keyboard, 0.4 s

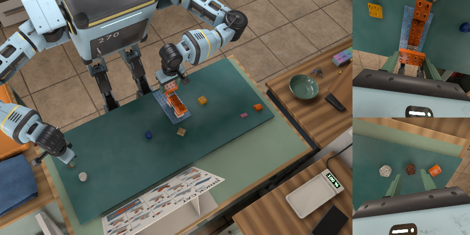R -383 1148 406, 0 100 1, -83 -1 56, 49. L 21 1084 722, 1 100 1, -85 1 -53, 62. Base. Camera 2019, 4 88 47, 100 -4 0

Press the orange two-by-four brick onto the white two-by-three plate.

L> d1 f3 x12
